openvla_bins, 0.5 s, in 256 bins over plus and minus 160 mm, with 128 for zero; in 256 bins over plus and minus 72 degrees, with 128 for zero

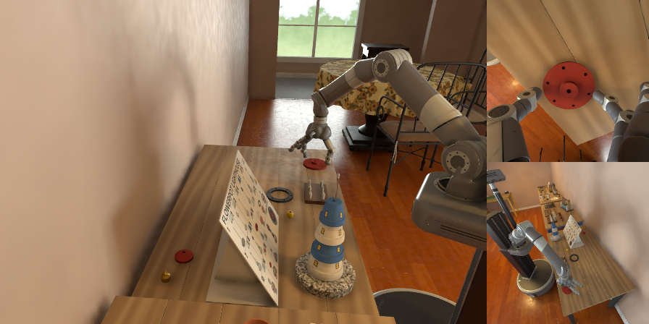R 344 -24 1708, -1 90 43, -76 -28 58, 96, tips 0 -61 176, 30 124 157, 0 59 178, -30 119 162. Base. Camera 759, 1 -90 -43

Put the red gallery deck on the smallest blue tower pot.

128 137 132 128 128 128 163 128 128 128 128 128 128 128 128 128 128 128 128 128 128 128
